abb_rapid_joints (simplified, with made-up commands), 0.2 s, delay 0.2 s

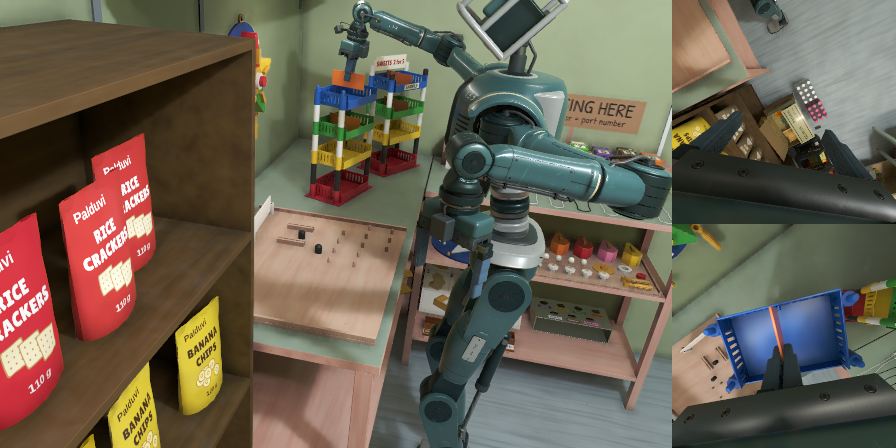R joints 116 61 -97 74 -87 100 31, 515 -452 1226, 15 -5 -99, -32 -95 0, 2. L joints 90 136 -79 120 -84 99 -143, 121 558 1113, 1 0 -100, -79 61 -1, 110. Torso joints 491. Base. Camera 143 1417 1580, 18 -89 -42, -97 -23 7
T_ROB_R: MoveAbsJ [115.6,60.9,-97.3,74.2,-87.0,100.2,31.4], v10, fine, tool0;
T_ROB_R: g_MoveTo 2.0;
T_ROB_L: MoveAbsJ [89.5,136.1,-78.9,119.5,-84.1,98.8,-143.4], v10, fine, tool0;
T_ROB_L: g_MoveTo 110.0;
Set_torso [491.2];
Set_base [0.0,0.0,0.0];

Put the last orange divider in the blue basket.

T_ROB_R: MoveAbsJ [115.0,61.6,-97.3,75.4,-87.1,99.5,31.9], v30, fine, tool0;
T_ROB_R: g_MoveTo 0.5;
Set_base [0.0,0.2,0.0];
